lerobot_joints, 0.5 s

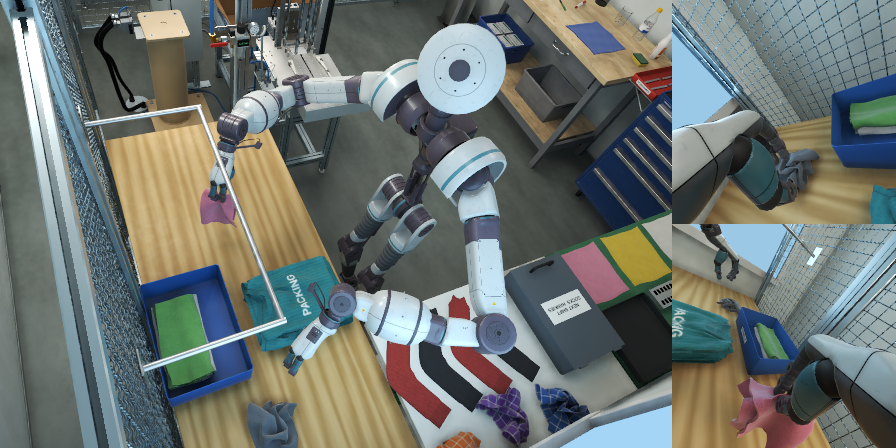R joints 35 50 -25 109 69 -62 -12, 653 -243 239, 13 14 -98, 71 68 19, 0, tips 18 42 153, 31 60 154, 6 62 155. L joints 55 64 -60 114 26 -76 78, 675 388 219, 16 7 -99, -88 -44 -17, 40, tips 21 -28 153, 30 -88 154, 5 -88 155. Torso joints 568. Base. Camera 1042 704 1669, -41 -39 -82, -85 49 19
{"right_j1.pos": 34.7, "right_j2.pos": 50.0, "right_j3.pos": -25.0, "right_j4.pos": 109.1, "right_j5.pos": 68.9, "right_j6.pos": -61.6, "right_j7.pos": -12.5, "right_grip.pos": 0, "right_thumb_x.pos": 18.1, "right_thumb_y.pos": 41.9, "right_thumb_z.pos": 153.2, "right_index_x.pos": 31.1, "right_index_y.pos": 60.0, "right_index_z.pos": 154.2, "right_middle_x.pos": 5.9, "right_middle_y.pos": 62.0, "right_middle_z.pos": 155.0, "left_j1.pos": 55.0, "left_j2.pos": 64.1, "left_j3.pos": -59.8, "left_j4.pos": 113.7, "left_j5.pos": 25.6, "left_j6.pos": -75.9, "left_j7.pos": 77.8, "left_grip.pos": 34, "left_thumb_x.pos": 21.1, "left_thumb_y.pos": -27.9, "left_thumb_z.pos": 153.4, "left_index_x.pos": 29.7, "left_index_y.pos": -88.2, "left_index_z.pos": 154.5, "left_middle_x.pos": 5.4, "left_middle_y.pos": -88.4, "left_middle_z.pos": 154.5, "t1.pos": 568.3, "forward.pos": 0.0, "left.pos": 0.0, "turn_left.pos": 0.0}

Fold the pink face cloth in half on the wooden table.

{"right_j1.pos": 31.4, "right_j2.pos": 48.6, "right_j3.pos": -23.0, "right_j4.pos": 115.6, "right_j5.pos": 51.0, "right_j6.pos": -61.2, "right_j7.pos": 7.8, "right_grip.pos": 0, "right_thumb_x.pos": 25.5, "right_thumb_y.pos": 77.0, "right_thumb_z.pos": 139.4, "right_index_x.pos": 27.8, "right_index_y.pos": 39.3, "right_index_z.pos": 144.2, "right_middle_x.pos": 6.9, "right_middle_y.pos": 50.2, "right_middle_z.pos": 148.7, "left_j1.pos": 55.1, "left_j2.pos": 64.1, "left_j3.pos": -59.8, "left_j4.pos": 113.7, "left_j5.pos": 25.6, "left_j6.pos": -75.9, "left_j7.pos": 77.8, "left_grip.pos": 33, "left_thumb_x.pos": 21.3, "left_thumb_y.pos": -28.4, "left_thumb_z.pos": 153.3, "left_index_x.pos": 29.7, "left_index_y.pos": -88.2, "left_index_z.pos": 154.4, "left_middle_x.pos": 5.5, "left_middle_y.pos": -88.5, "left_middle_z.pos": 154.5, "t1.pos": 568.4, "forward.pos": -0.1, "left.pos": -0.1, "turn_left.pos": 0.0}
